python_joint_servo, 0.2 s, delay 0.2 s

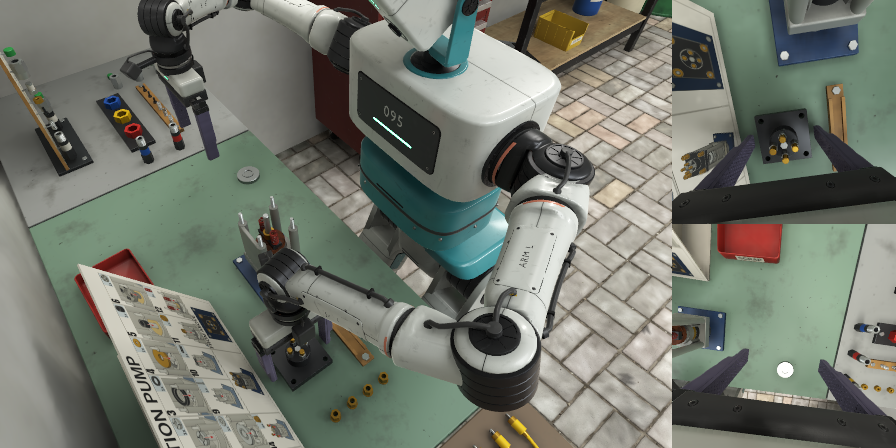R joints 118 75 -102 114 -77 101 -142, 378 -361 192, 0 0 -100, 4 -100 0, 128. L joints 94 31 -108 104 90 -74 -15, 432 113 19, 0 0 -100, -100 -4 0, 108. Torso joints 341. Base. Camera 574 458 815, -36 -54 -76, -82 57 -1
right.servo_j([2.060, 1.306, -1.776, 1.993, -1.340, 1.761, -2.482])
right.gripper.move(0.128)
left.servo_j([1.644, 0.533, -1.877, 1.811, 1.567, -1.296, -0.260])
left.gripper.move(0.108)
torso.move(0.341)
base.move(0.000, 0.000, 0.000)

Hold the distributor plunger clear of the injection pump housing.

right.servo_j([2.059, 1.308, -1.777, 1.993, -1.342, 1.758, -2.483])
left.servo_j([1.773, 0.487, -1.771, 1.831, 1.717, -1.427, -0.214])
torso.move(0.342)
